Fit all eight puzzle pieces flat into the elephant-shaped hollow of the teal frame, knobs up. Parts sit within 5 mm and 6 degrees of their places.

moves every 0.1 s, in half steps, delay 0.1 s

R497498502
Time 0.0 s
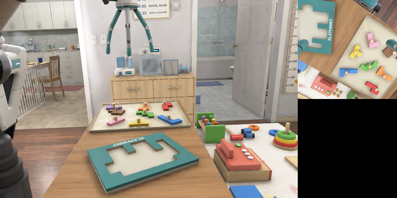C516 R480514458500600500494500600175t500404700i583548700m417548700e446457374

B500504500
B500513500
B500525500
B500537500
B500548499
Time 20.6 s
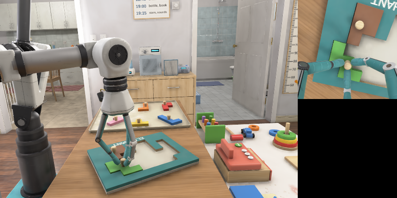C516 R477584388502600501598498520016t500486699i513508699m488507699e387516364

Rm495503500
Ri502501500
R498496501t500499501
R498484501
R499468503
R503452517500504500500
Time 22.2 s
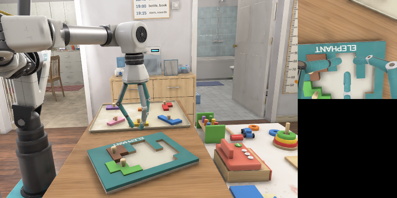C516 R488573429501600499599499487028t500480700i518510699m482510699e412497375

R534496644502534499500e591452582
R534496644502532499500e590464589
R534498644503532501500e586472593
R535498646502534499500e581474601
R535496646502534499500e577476610
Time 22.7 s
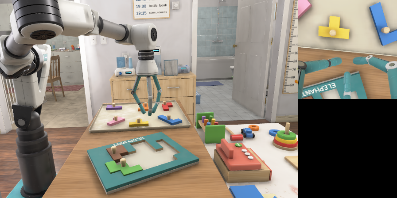C516 R497573465500600499591499459028t500480700i518510699m482510699e438485401

R535496646502534499500e571486611
R534496644502532499500e565490617
R534498644502532499500e561498622
R534498644502532499500e554500626
R532498641502532499500e544504625
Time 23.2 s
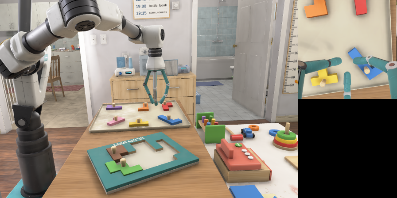C516 R505573495500600499579499439028t500480700i518510699m482510699e451481423

R530498633502532499500e535508625
R529500622502528499500
R527504611501526497500
R523514595501522497500
R518524580499518498500
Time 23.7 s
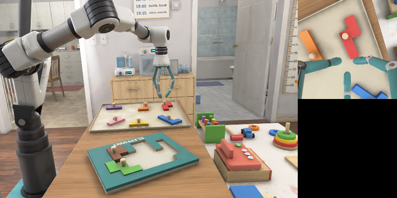C516 R513574527500600500561500420028t500480700i518510699m482510699e459484456

R511536556500512500500
R506546534502508499500e509530536
R502546515
R500538504
R498524501
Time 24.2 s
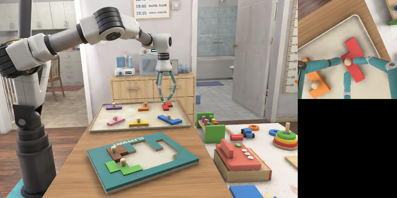C516 R516583536500600500554500416028t500480700i518510699m482510699e461490464

hold
hold
hold
Rt500505500i496498500m504498500
Rt500506500
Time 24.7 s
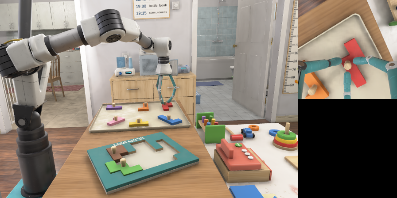C516 R516586536500600500554500416026t500481700i517510699m483510699e462491464

Rt500506500i496498500m504498500
Rt500506500i496498500m504498500
Rt500506500i496498500m504498500
Rt500506500i496497500m504498500
Rt500502499i498498499m502499499
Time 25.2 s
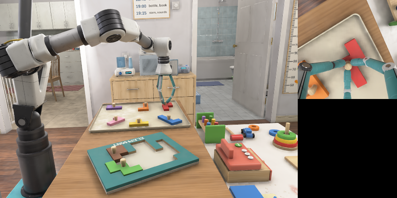C516 R516586536500600500554500416013t500490700i512507700m488507700e462491464

Rt500507497i491495497m508495497
Rt500512495i485491494m515491494
Rt500514494i482490492m517490492
R498492501t500513495
R499478503
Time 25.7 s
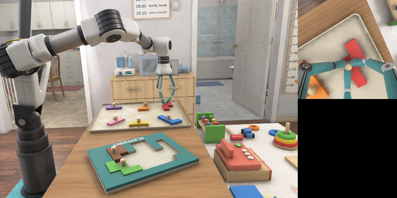C516 R516585536500600500554500416009t500491699i511507699m489506699e462491464

R497460499500498500500
R494442490500496500500
R492434470500488500500
R489438441500478500500e490468446
R484452412498466501500e487474417
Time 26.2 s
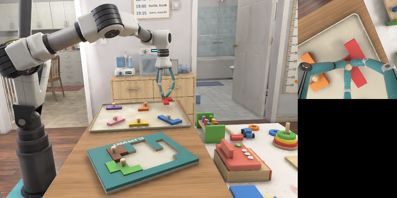C516 R515574531500600500560500420009t500491699i511507699m489506699e460485458

R480470385498456501500e483482390
R477486368500448500500e478492374
R476494359500444500500
R475498357498444501500
R475496357498444501500
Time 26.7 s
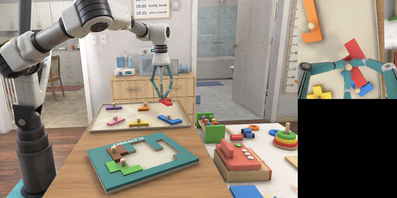C516 R511571502501600501586500449009t500491699i511507699m489506699e454483429

R474496358498444501500e455518383
R474498358498444501500e448522387
R475498360498446501500i482490492m517491493e444524394
R476498359498446501500e439528399
R476498359498444501500e433528404
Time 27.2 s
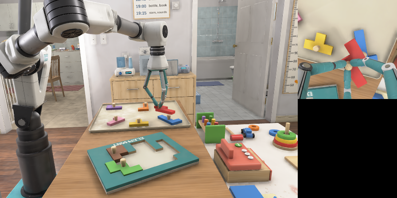C516 R506571472501600500599500486009t500491699i511507699m489506699e444486407

R474498358498444501500e429532409
R474498358498444501500e429536416
R475498360498444501500e428538424
R476496359498444501500e426536432
R474496358497444499500e425536437
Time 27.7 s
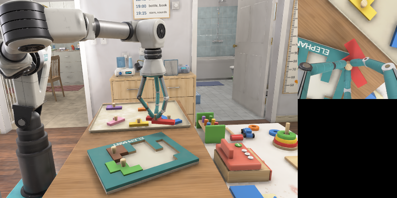C516 R501571439500600501595500530009t500491699i511507699m489506699e427493386

R476498362497446499500e432538447
R477498368497448499500e435534455
R477498377498450501500
R481498386498454501500
R482500397498458501500
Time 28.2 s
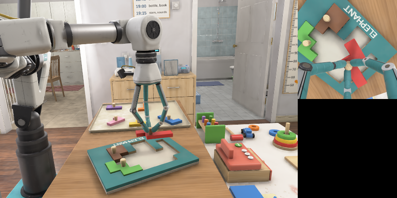C516 R495571405500600501572500569009t500491699i511507699m489506699e409503372

R485506410497464499500
R485512426497470499500
R489526449500480500500t500511496m518492493
R492534470500488500500
R496536489
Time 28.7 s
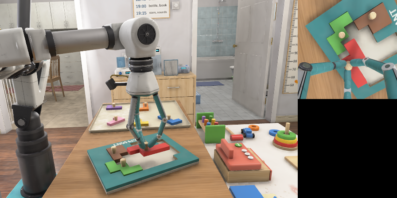C516 R493575390500600501557499582009t500491699i511507699m489507699e403507369

R496528498497498499500
hold
R499504503
hold
hold
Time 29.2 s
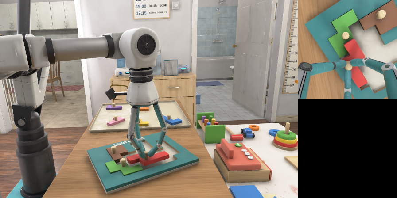C516 R493580389500600500556500583010t500491699i511507699m490507699e402509369

Ri481491492
R497498502503502501500
R496500498505504501500
R496504498507506500500
R496508498
R497510502
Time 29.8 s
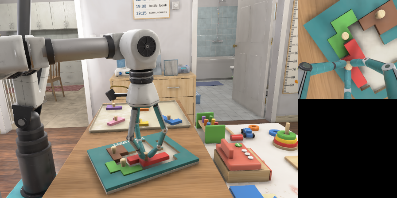C516 R493581388500600503558498582010t500491699i511507699m489507699e401509368

R498510501
R498510501
R497508499
R497508499500502500500
hold
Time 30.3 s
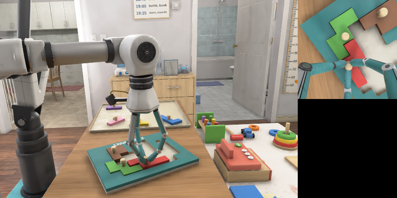C516 R493584388500600503558497581010t500491699i511507699m489507699e401510368

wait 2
Rt500507498i487494495m512494496
Rt500502499i497499499m503499499
Rt500499500i501500500m499500500
Rt500499500i501501500m499501500
Rt500498500i501501500m499501500
Rt500497500i502501500m498501500
Rt500491500i506503500m494503500
Ri505502500
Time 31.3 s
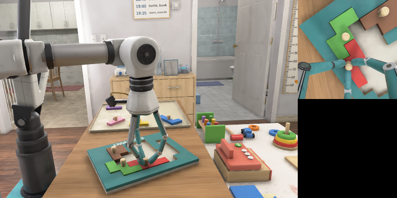C516 R493584388500600503559497581017t500488699i514509700m487509699e401510368

Ri503501500m497501500
Rt500498500
R497492502
R497478502
R498460508e505486501
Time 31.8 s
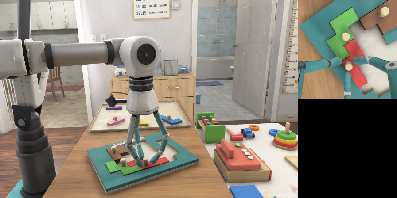C516 R492583388500600503559497581028t500480699i518510700m482510699e401510368

R499448526e506480503
R498446549500502500500
R498456580500506500500
R496470606500508500500
R494484630498510501500e541478523
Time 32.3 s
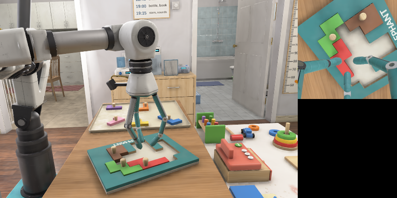C516 R492574400500600503561497579028t500480699i518510700m482510699e404506370

R496492645498510501500e548472528
R496494653500512500500e558468533
R495496655501512502500e565466541
R497498654500512500500e569464548
R497498654500510500500e573466555
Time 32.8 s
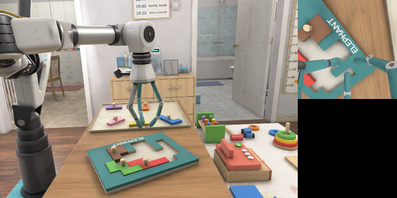C516 R492573431500600502567499574028t500480699i518510700m482510699e415500376

R496498653500510500500e574468561
R494498654502512499500e577470569
R495496655502512499500e577470578
R494498654500512500500e579472589
R497498654500510500500e574472596
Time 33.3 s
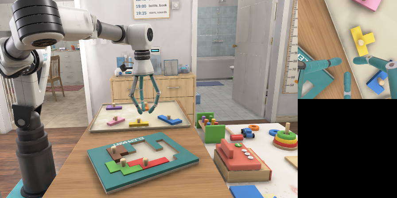C516 R491573469500600501574500567028t500480699i518510700m482510699e436489396

R497498654500510500500e570480601
R496496653502512499500e565480605
R495496651502512499500e558484609
R496498645502512499500e552488613
R496500636500510500500e546496612
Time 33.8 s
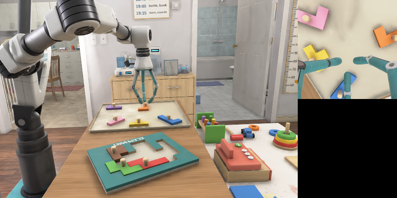C516 R491573504500600500580500560028t500480699i518510700m482510699e451484422

R496502625500508500500e538500605
R496508613500508500500e531506593
R498518596502508499500e524510581
R496530576
R497540550
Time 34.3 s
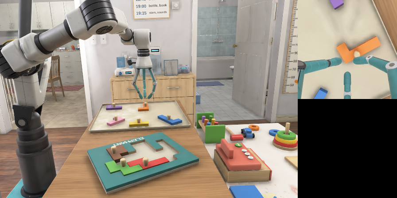C516 R491576528500600500584500555028t500480699i518510700m482510699e458484444

R497546527
R500546512500502500500
R499534503
R497520502
hold
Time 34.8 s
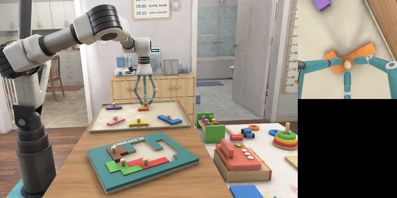C516 R491586532499600500584501554028t500480699i518510700m482510699e461489448

hold
hold
Rt500503501i496498500m503498501
Rt500504501i495497500
Rt500504500i495497500m504498500
Rt500506500i495497500m506497500
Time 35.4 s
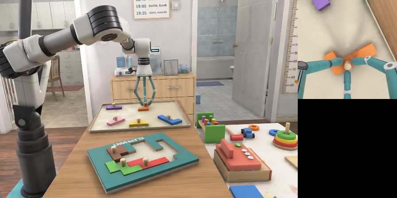C516 R490586532500600500584500554020t500484700i513508700m485508700e461490448

Rt500506500i495497500
Rt500505500i495497500m505497500
Rt500502499i498499499m503498499
Rt500507497i491495496m509494496
Rt500512495i485492493m516491493
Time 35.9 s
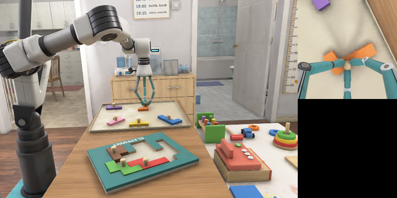C516 R490586531500600500584500554012t500488700i511506700m489506700e461490448

Rt500514495i481490492m519489492
R498492501m519489492
R498480501
R499462498499498498500
R498446492501496497500
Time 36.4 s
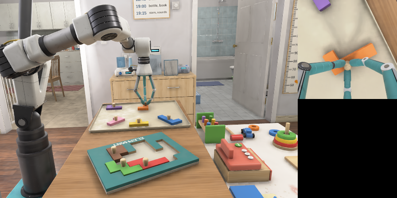C516 R491583531500600500584500554010t500489699i510506699m490506700e460488447

R496436477500488500500e486472476
R496440449500478500500e483478450
R495450420500464500500e478488422
R494468390500452500500e472500396
R495482371500444500500e465510384
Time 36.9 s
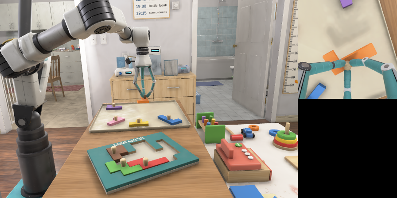C516 R490571518501600500571499570010t500489699i510506699m490506700e455484433

R493492363498440501500e461522380
R494498361498438501500e454528381
R495498362498438501500e448530385
R495498362498438501500e443532392
R493496363498440501500e436530396
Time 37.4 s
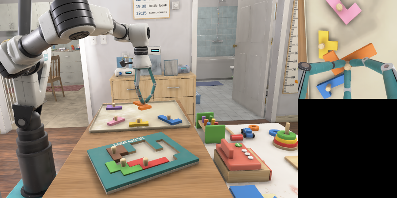C516 R489571486500600501530499595010t500489699i510506699m490506700e444489405

R492498362497440499500
R493498363497438499500
R493498363497438499500
R493498363498438501500e424538424
R495498362498438501500e421532430
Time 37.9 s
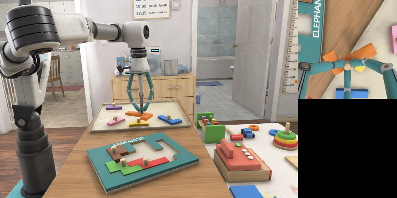C516 R488571454500600501482499598010t500489699i510506699m490506700e427497384

R495496362498438501500e424532440
R494496365497440499500m520490491e426534448
R492498371497442499500e430534455
R494498377497444499500
R493498388497448499500
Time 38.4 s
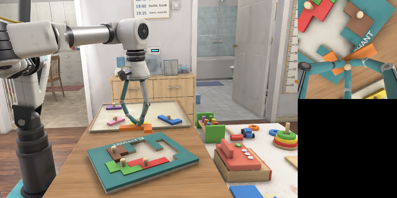C516 R487571423500600501439500580010t500489699i510505699m490506700e410505372

R495502399498454501500
R496506412500460500500
R497512426500468500500
R496524449499476498500
R497534471497486499500
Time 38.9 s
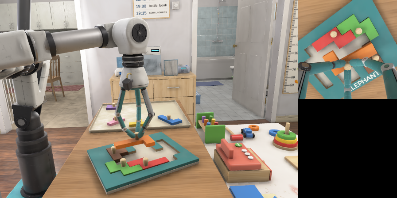C516 R487574403500600501419499558010t500489699i510505699m490506700e401510368

R497536488
R498530497
R498516501499500498500
hold
hold
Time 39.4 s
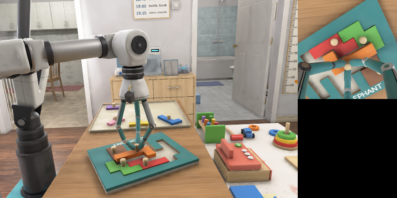C516 R487580401500600500417500556010t500489699i510505699m490506700e400512368

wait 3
R498498501501498502500
R499502503504498502500
R501506502
R499508503t500512496i481491492m519489491
R498508501
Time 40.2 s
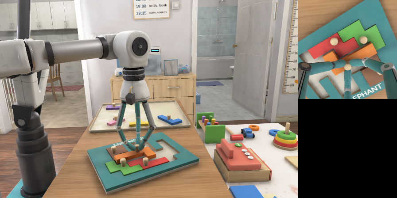C516 R487581401499600502417498555010t500489699i510505699m490506700e401512368

R498510501500500500500
R498510501
R497510499500502500500
R496506500
R496502500
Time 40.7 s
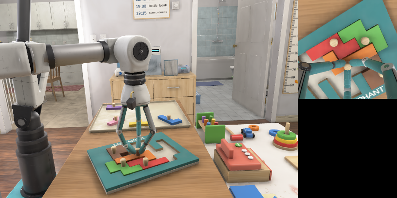C516 R487584401499600502417498556010t500489699i510506699m490506700e401512368

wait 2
Rt500508498i486494495m513492495
Rt500502500i496498499m504498499
Rt500499500i501500500m499500500
Rt500499500i501501500m499501500
Rt500498499i502501499m499501499
Rt500498500i502501500m498501500
Rt500494500i505503500m495503500
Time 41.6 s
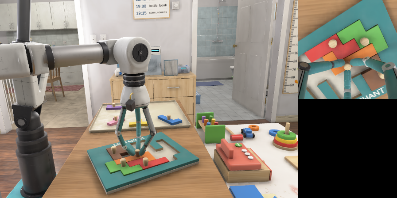C516 R487584401499600502417498556016t500486699i513507699m487508700e400512368

Rt500494500i505503500m495503500
Rt500495500
hold
R498494501
R499480503
R498462508
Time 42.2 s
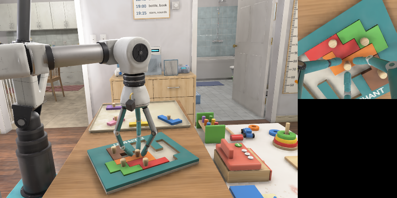C516 R487584401499600502417498556027t500480699i517510699m482510700e400512368

R497450523500506500500e512484505
R495446544498512501500e518474508
R496456574498520501500
R494468602498526501500
R493482629500532500500
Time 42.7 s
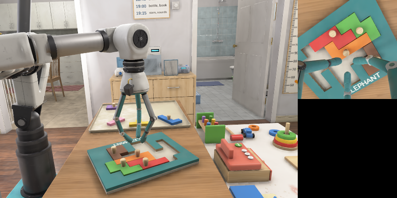C516 R486574410499600501422498563028t500480699i517510699m482510700e405507370

R492490643500536500500
R492496650500538500500e569470539
R492498650500540500500e574464548
R493498645499538498500e575466554
R494498637499536498500e570468554
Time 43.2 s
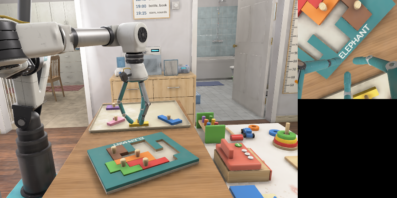C516 R485573442499600500444500583028t500480699i517510699m482511700e421500380

R491502625500532500500
R493506612502530499500
R493518596502526499500
R497530578502520499500e546502543
R496540553502514499500e530504529
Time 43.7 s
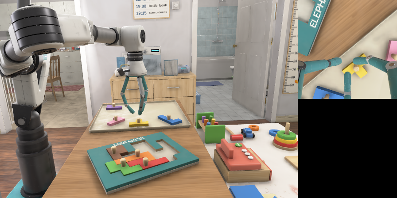C516 R484576468500600499465501594028t500480699i517510699m482511700e436496393

R497546532e520516514
R498542513e508520502
R496534505
R498518501
hold
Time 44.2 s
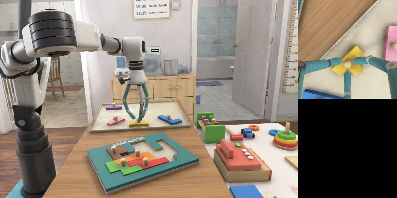C516 R484585474500600500469500595028t500480699i517510699m482511700e439498395

hold
hold
R498498501m501499500
Rt500504500i496498500m504497500
hold
Rt500504500i496498500m505497500
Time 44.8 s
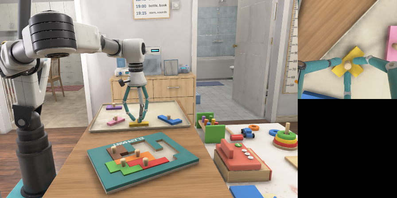C516 R484586474500600500469500595026t500481699i517509699m484510700e439499395

Rt500504500i496498500m505497500
Rt500504500i496498500m505497500
Rt500504500i496498500m505497500
Rt500504500i500501500m501500499
Rt500503499i495497498m506497497
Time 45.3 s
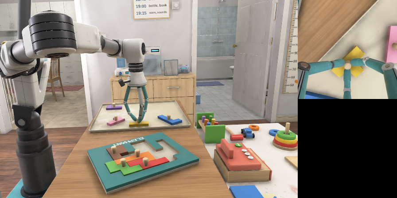C516 R484586474500600500469500595013t500487700i512507700m489506700e438499395

Rt500508497i488493495m513493494
Rt500512495i481489492m519489492
R497488502
R497472502m517490493
R499452498500506500500
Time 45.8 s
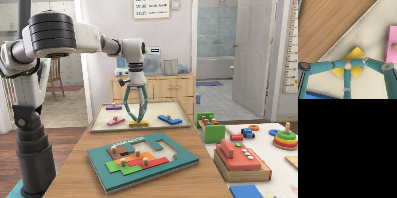C516 R484584474500600500469500595010t500489699i511506699m491505699e438498395

R503436494500512500500
R507434480500526500500
R511442463498544501500e477478483
R516458444498564501500e471488473
R523476431500580500500e466498469
